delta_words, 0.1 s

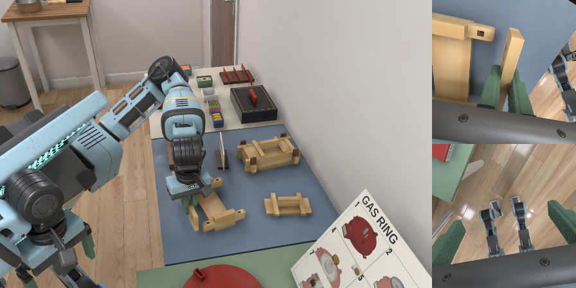R -295 648 455, 0 100 0, -58 0 -82, 110. L -77 800 771, -1 100 1, -92 0 -38, 11. Base. Camera 878, 0 60 80, 100 0 0

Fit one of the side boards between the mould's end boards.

R right 0 L right 9 down 26 near 6 ccw 2 tipright 1 close 11 B500500500
